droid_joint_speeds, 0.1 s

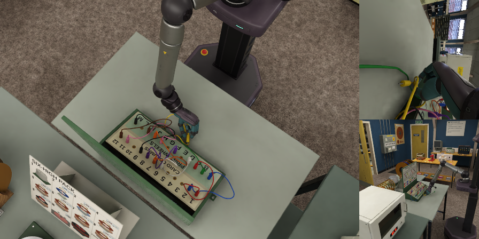R joints 8 71 8 86 -104 -49 -28, 585 154 842, 59 37 -72, -53 85 0, 7, tips 15 31 124, 15 62 125, 6 44 75, -10 40 66, -21 39 60. Torso joints 790. Base. Camera 914 364 2192, -25 -20 -95, -60 80 -1

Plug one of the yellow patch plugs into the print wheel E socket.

[0.00, 0.00, 0.00, 0.00, 0.00, 0.00, 0.00, 0.93, 0.000, 0.000, 0.000, 0.000, 0.000, 0.000, 0.000, 0.000, 0.000, 0.000, 0.000, 0.000, 0.000, 0.000, 0.000, 0.000, 0.000, 0.000, 0.00]
